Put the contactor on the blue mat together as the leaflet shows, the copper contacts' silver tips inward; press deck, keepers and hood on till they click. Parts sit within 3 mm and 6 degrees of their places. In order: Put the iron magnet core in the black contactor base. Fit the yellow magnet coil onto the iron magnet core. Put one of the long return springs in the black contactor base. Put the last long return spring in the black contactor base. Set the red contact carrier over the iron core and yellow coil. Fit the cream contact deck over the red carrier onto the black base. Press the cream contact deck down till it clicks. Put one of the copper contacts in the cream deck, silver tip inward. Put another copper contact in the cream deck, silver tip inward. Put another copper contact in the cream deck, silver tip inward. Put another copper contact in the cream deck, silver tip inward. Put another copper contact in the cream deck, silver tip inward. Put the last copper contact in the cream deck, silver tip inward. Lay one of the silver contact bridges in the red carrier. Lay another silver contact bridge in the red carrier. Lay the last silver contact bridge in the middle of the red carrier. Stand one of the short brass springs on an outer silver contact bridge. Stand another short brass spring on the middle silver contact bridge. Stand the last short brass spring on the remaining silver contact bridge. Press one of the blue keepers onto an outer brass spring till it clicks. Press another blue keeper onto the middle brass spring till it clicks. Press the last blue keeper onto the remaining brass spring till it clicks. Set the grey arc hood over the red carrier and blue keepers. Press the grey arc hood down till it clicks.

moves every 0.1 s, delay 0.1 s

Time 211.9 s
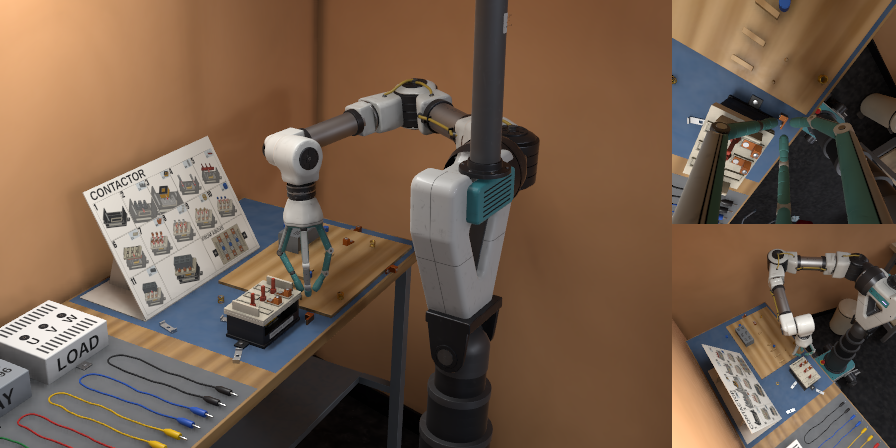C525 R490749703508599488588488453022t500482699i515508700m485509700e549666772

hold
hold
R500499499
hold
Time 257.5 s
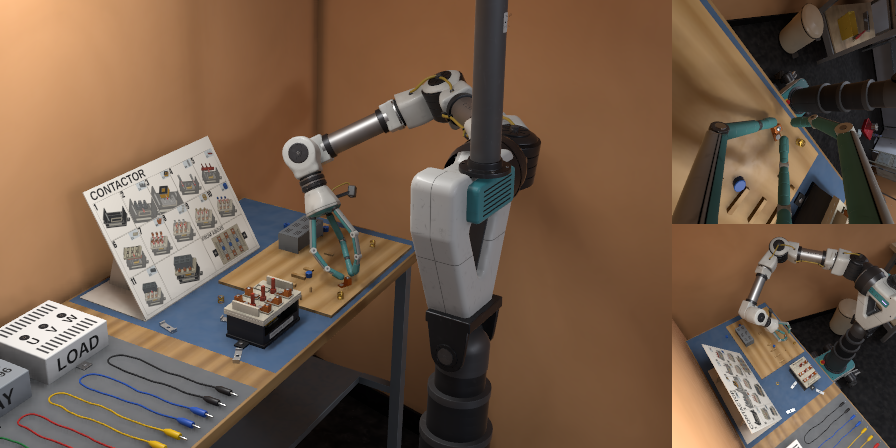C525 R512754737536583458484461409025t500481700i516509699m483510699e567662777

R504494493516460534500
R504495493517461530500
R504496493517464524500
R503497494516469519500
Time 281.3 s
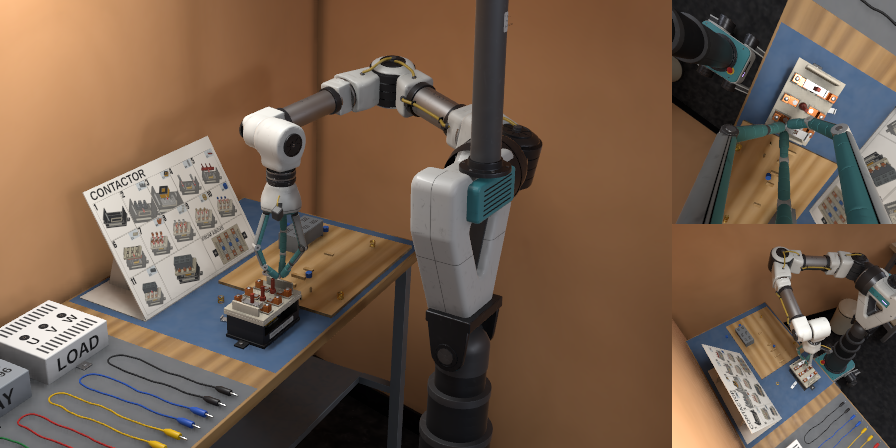C525 R476735697500600499414501550005t500496698i511505699m492505699e534651763

R500499499
hold
R500499499500500500500
hold
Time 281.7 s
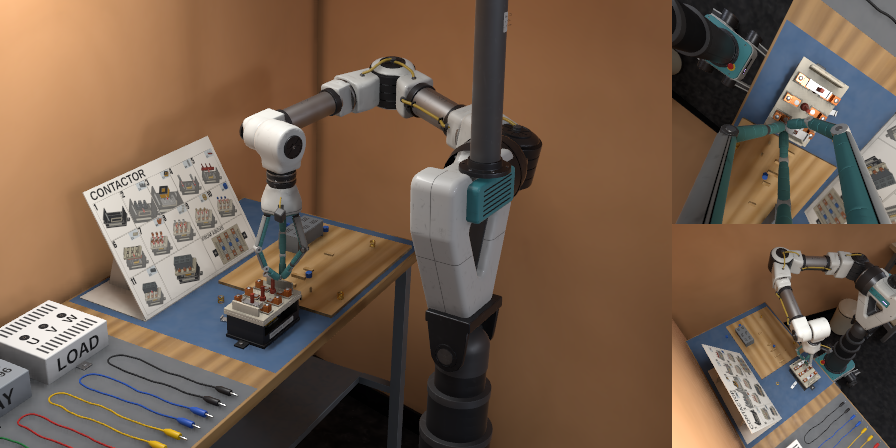C525 R476735697500600500413500549005t500495698i511505699m491504699e534651763

hold
R501500497501501504500
R502501496502502508500
R502501497502502508500
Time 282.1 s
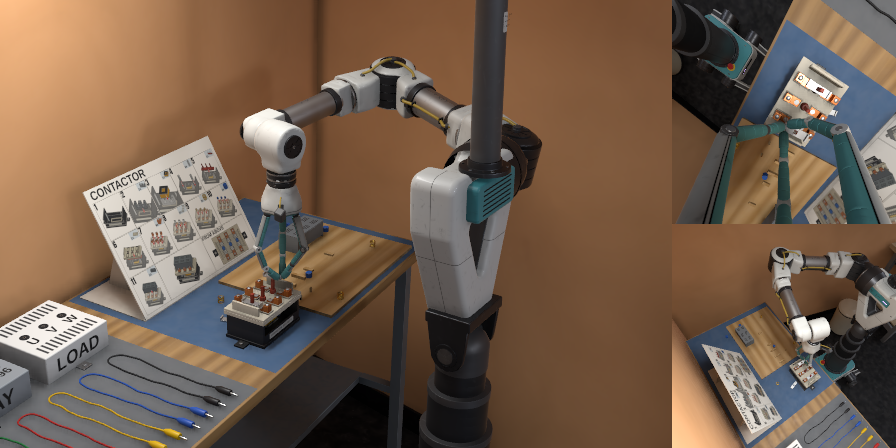C525 R476735697499600500413499549005t500495698i511505699m491504699e534651763

hold
R500501499
hold
R500503498
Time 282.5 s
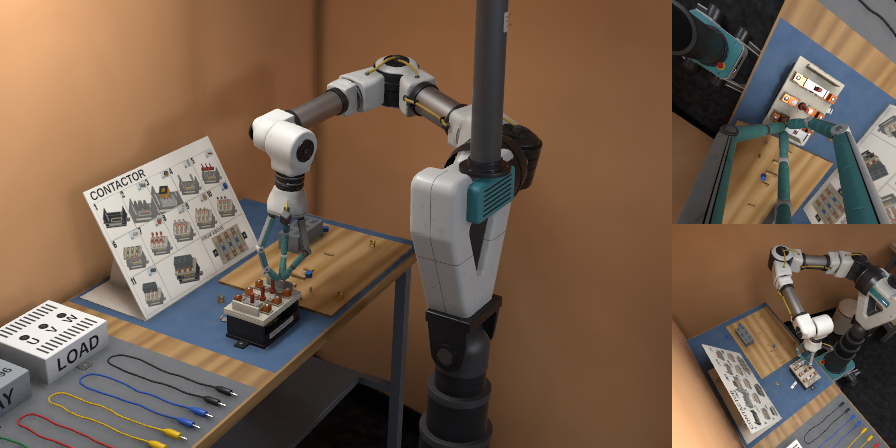C525 R476736697492600502414493551005t500495698i511505699m491504699e536650764

R500503498
R500503498
Rt500511496m516488492
hold
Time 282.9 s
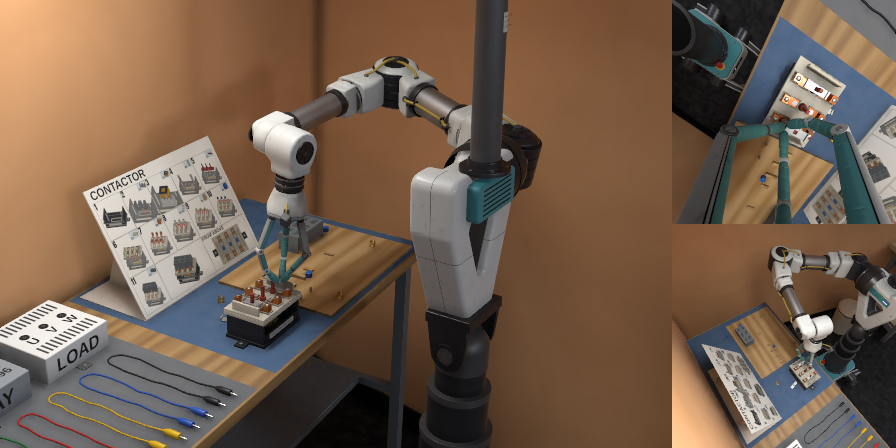C525 R476737697492600501414493551005t500495698i511505699m491504699e536651764

hold
R501503499
R500506499i484488492m517496493
R500509499
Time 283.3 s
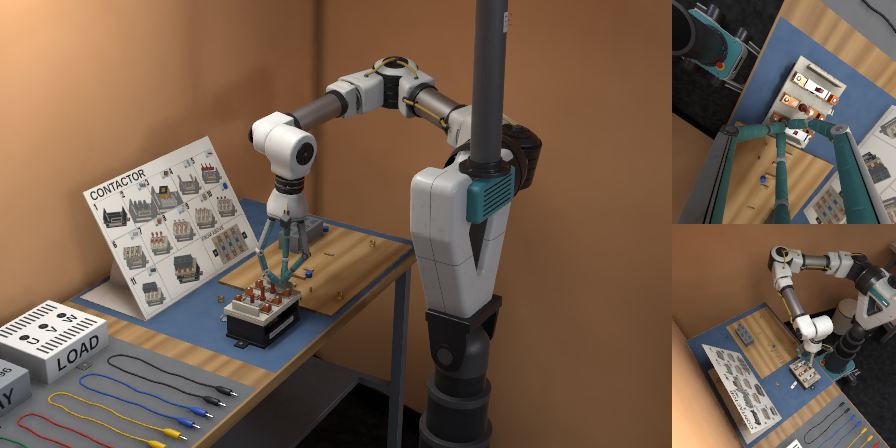C525 R476737696492600501414493551004t500496698i510506699m490500698e536651764

R500510499i484487492m518497494
R501508498
R501505498t500509497i487489493m515499495
R500502498t500506498i490490495m513500496
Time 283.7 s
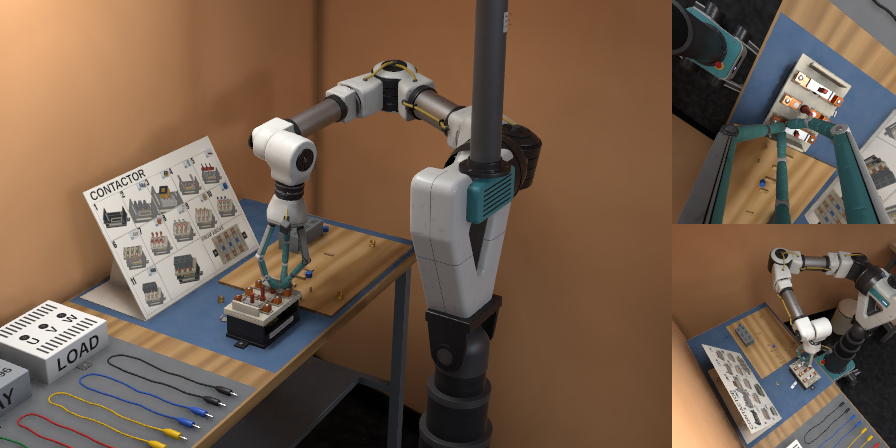C525 R476741697492600501414493551004t500496698i511505699m491501698e535653764

hold
hold
Ri490491495m512499496
Rt500502500i496496499m505500499
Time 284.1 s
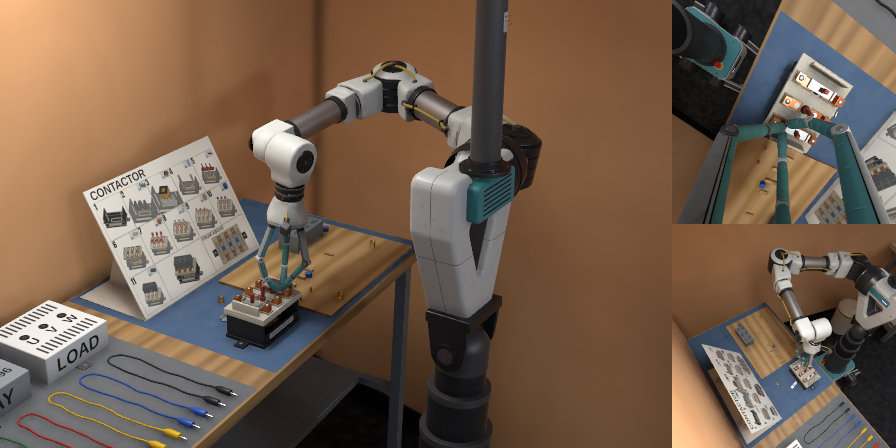C525 R476741697492600502414493551005t500496698i511506699m491502698e535653764

Rt500499500i501500500m499500500
Ri501500500m499501500
Rt500497500i501500500m499501500
Rt500496500i502501499m499501499
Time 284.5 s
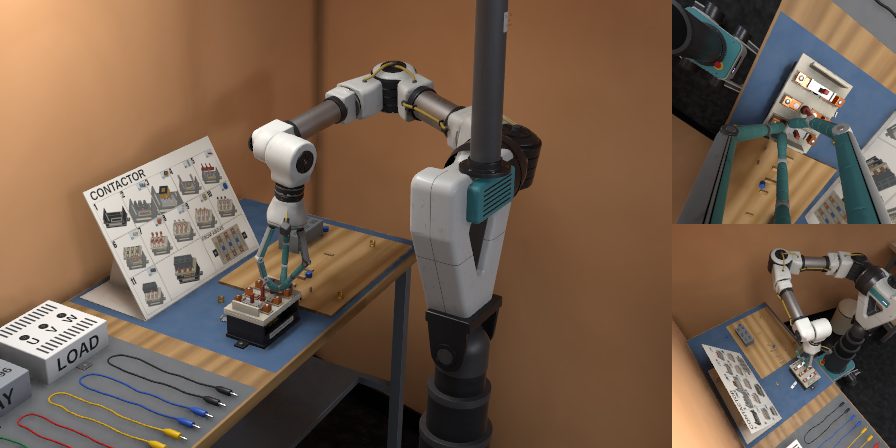C525 R476742697492600501414493551008t500495698i513507699m489503699e535653764

hold
Rt500496501m499501500
R501498499i499499500m500500501
R501490499t500496501i498498500m501500500
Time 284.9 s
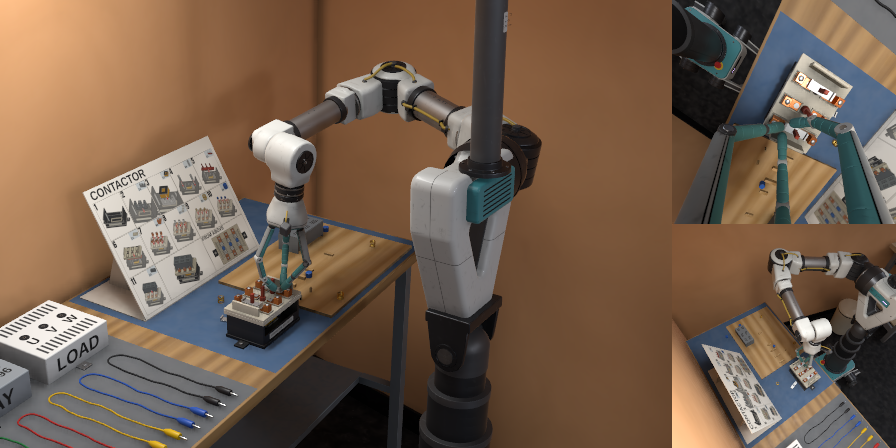C525 R476741697492600501414493551011t500494697i514508698m488504698e535653764

R500480499500501500500t500492502i499499501m499501500e503489500
R495473499499507499500t500487502i501501501m497503501e501484498
R488472499498514497500t500492501i502502501m497504501e498486497
R474479501497520496500t500497500
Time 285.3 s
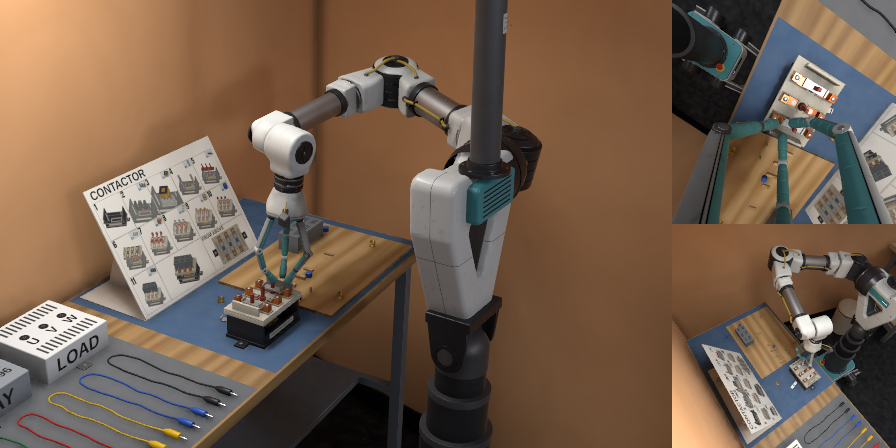C525 R476735697493600501416494554019t500482700i514507699m486506699e536650764

R460490502497523496500m499502500
R447501504498524495500i501501500
R439509504498525495500
R442516504498525496500
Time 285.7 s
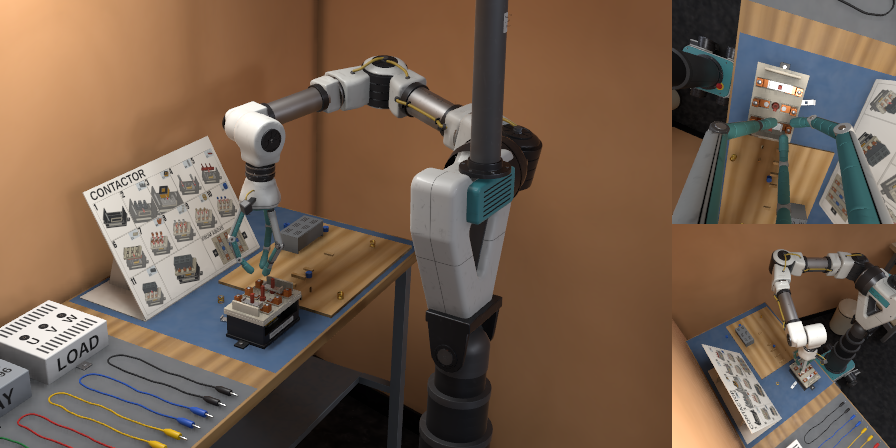C525 R462732698499600499433500574022t500482699i515509699m485508699e529649759

R449522503498525496500
R463530502499524496500
R475537501499524496500
R487538501500520497500
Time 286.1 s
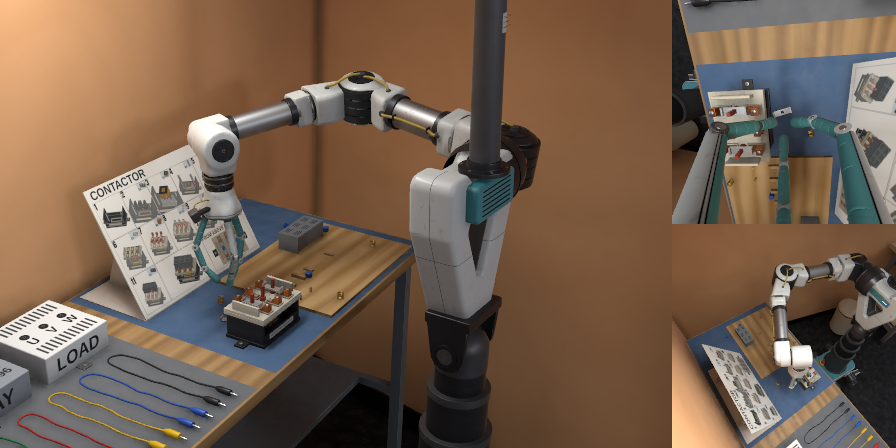C525 R446741699505600496458506590023t500482699i515509699m485508699e518656750

R495533500500514498500
R499521500500508499500
hold
hold
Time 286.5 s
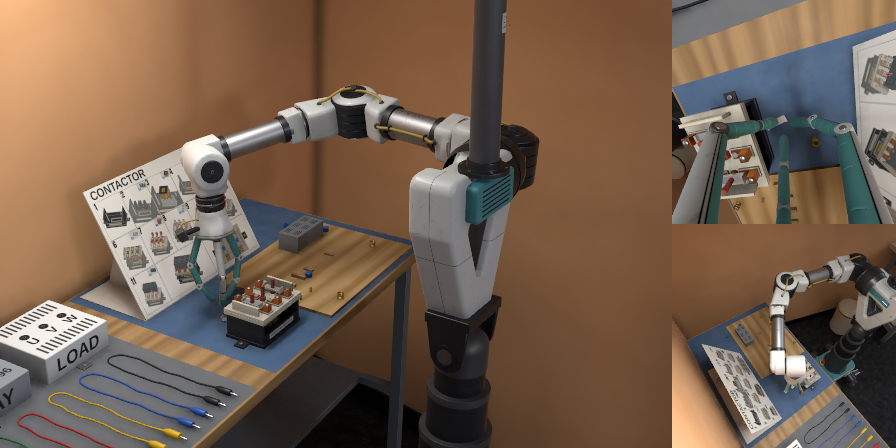C525 R444751699507600495473507596023t500482699i515509699m485508699e514663747

hold
hold
R501506498
R501512498501500500500
R502519498
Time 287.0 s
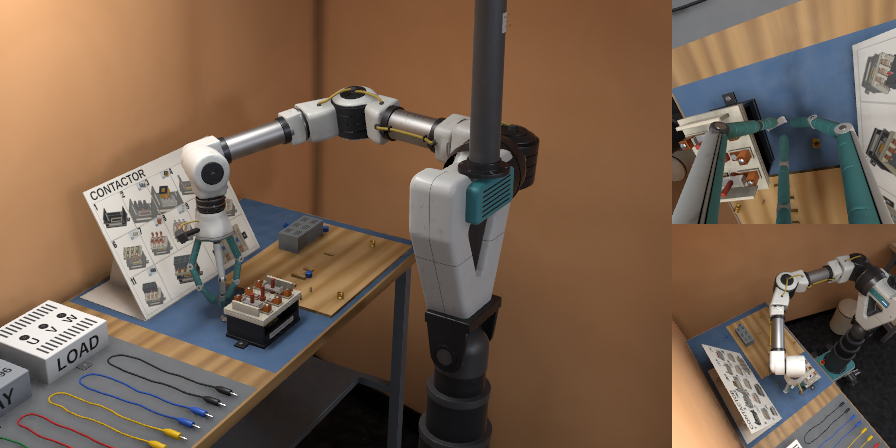C525 R444752699507600495474507596023t500482699i516509699m485508699e514663747

R502520498
R502518498
R501514498
R501510498
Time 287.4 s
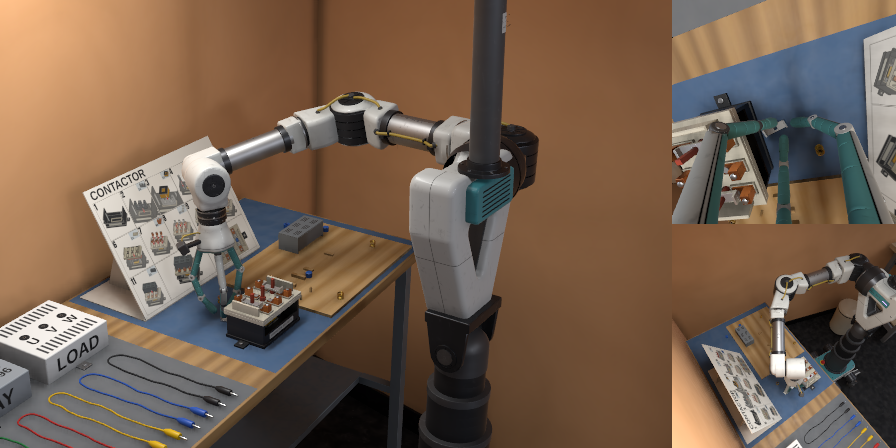C525 R444759699507600495474506596023t500482699i515509699m485508699e514667746

R501506498
R501503498
hold
hold
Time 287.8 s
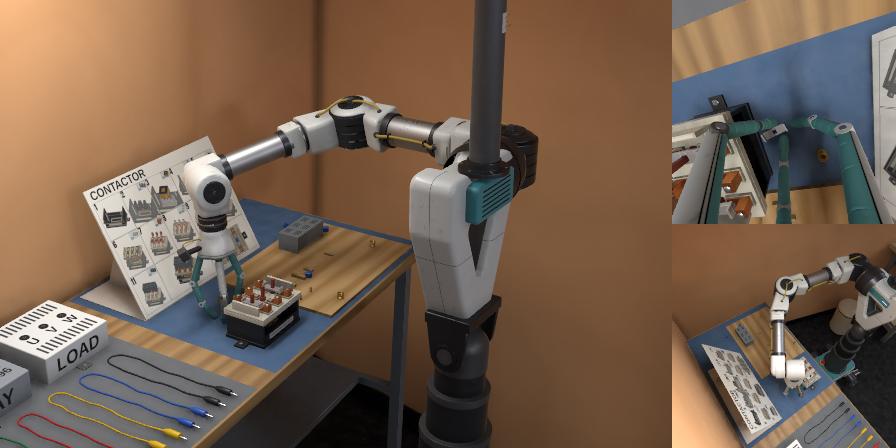C525 R444761698507600495474506596023t500482699i515509699m485508699e514668746

Rt500502500i498499500m502499500
Rt500504500i497498500m504498500
Rt500504500
R500500499t500504500i497498500m504498500
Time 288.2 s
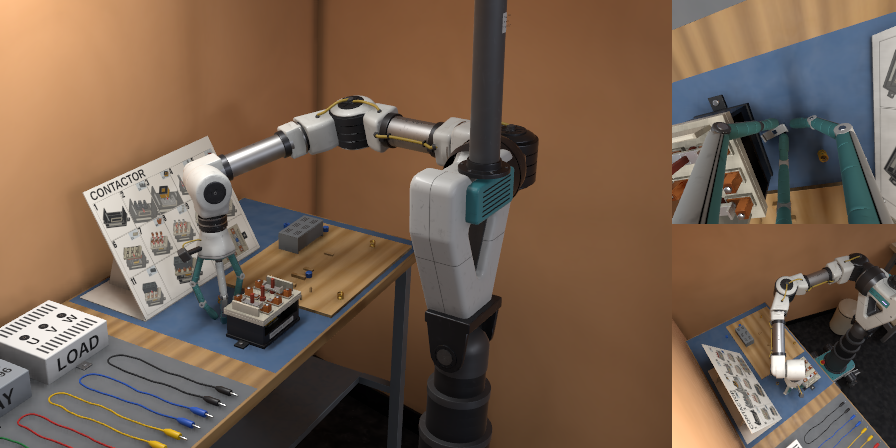C525 R445762698507600495474506596016t500485699i513508699m488507699e514668746

Rt500504500i497498500m504498500
Rt500504500
Rt500499500i497498501m499500500
Rt500499500i497498501
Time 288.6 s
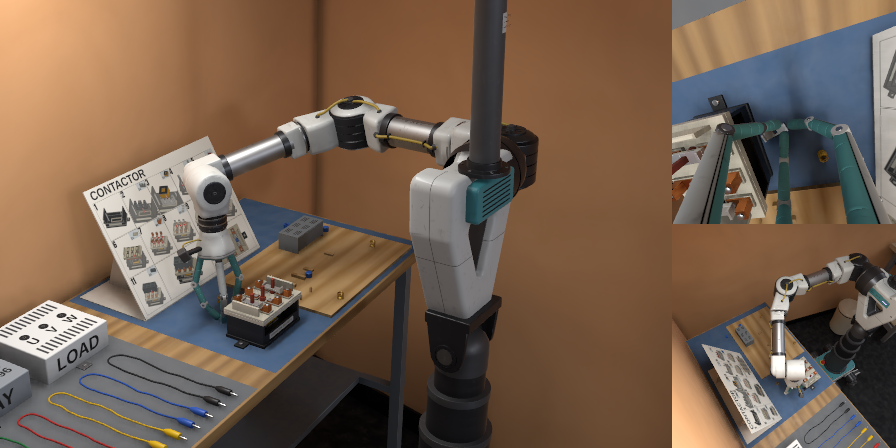C525 R444762698507600495474506596011t500487699i509505699m489506699e514668746

Ri497498501
Ri496497500
Ri495497500
Ri495497500
Rt500503499i497498499m504498499
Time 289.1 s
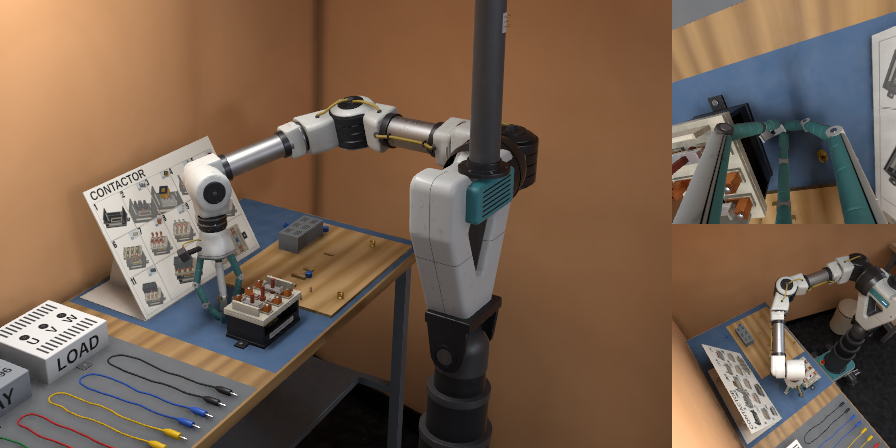C525 R444762698507600495474506596009t500487700i505503700m489506699e514668746

Rt500510497i491494495m511494496
Rt500515495i484491492m518491493
Rt500515494i483490491m518490492
Rt500512495i484490492m515492493
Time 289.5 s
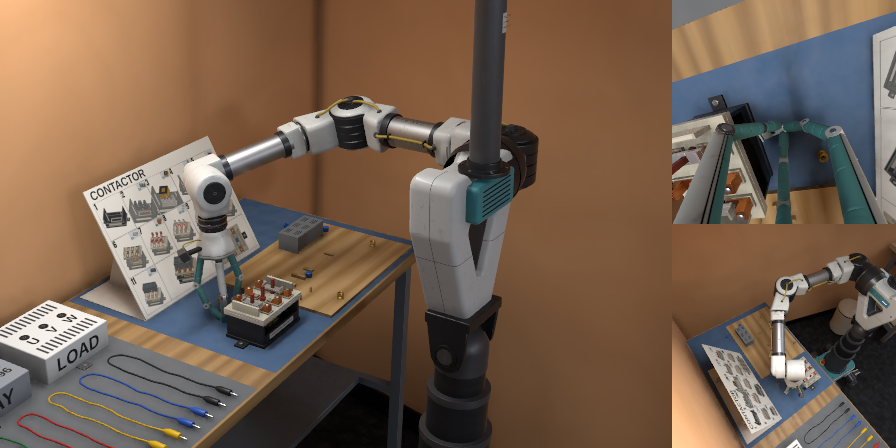C525 R445762698507600495474506596004t500490699i504503699m491505699e514669746

Rt500508497i488492494m511494495
hold
hold
R499493500
R498488501
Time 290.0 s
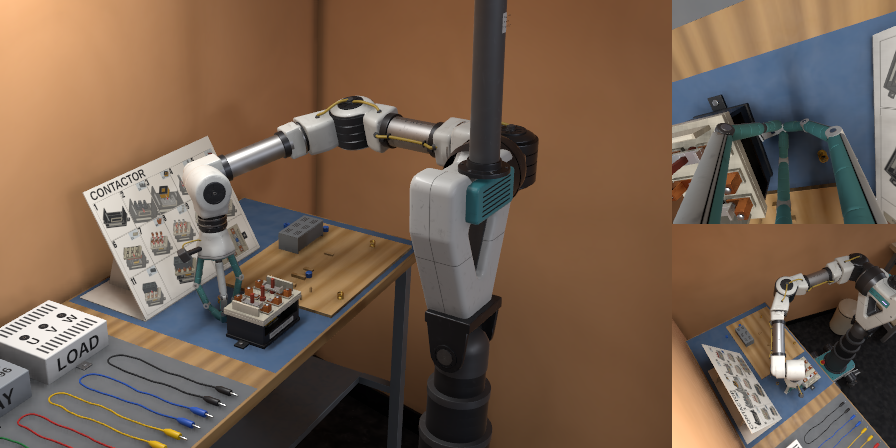C525 R444762698507600495474506596005t500490698i504503699m491505698e514669746

R494486503
R492487504
R493483503e498490498
R496475501
